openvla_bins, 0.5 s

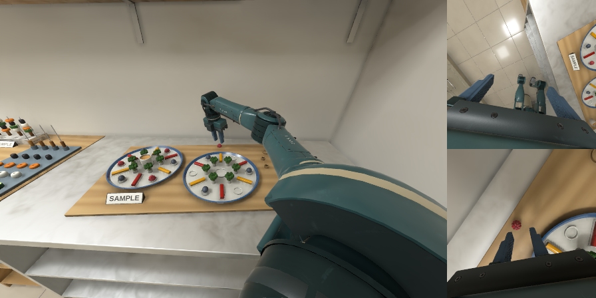R -24 -49 760, 16 75 64, 75 33 -57, 34. L -506 19 76, 0 85 52, 66 -39 64, 110. Base. Head -49 32. Camera 425, 0 -85 -52

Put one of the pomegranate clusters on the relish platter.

130 126 141 129 129 128 78 128 128 128 128 128 128 255 128 128 128 128 128
